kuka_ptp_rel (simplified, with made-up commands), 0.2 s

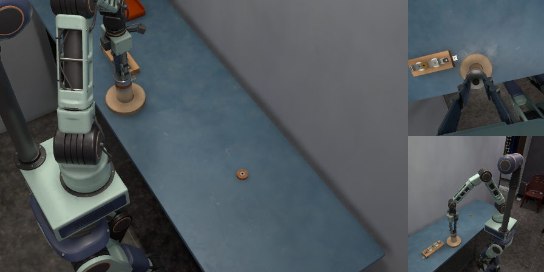R joints -54 28 -4 111 3 41 47, 319 351 163, 0 0 -100, 1 -100 0, 35. Torso joints 387. Base. Camera -155 -788 1492, 34 47 -82, 83 -56 3

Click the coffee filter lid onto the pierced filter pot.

PTP_REL {A1 -0.08, A2 -1.91, A3 -0.13, A4 -0.36, A5 -0.25, A6 2.25, A7 0.16}
GRIP(72.6)
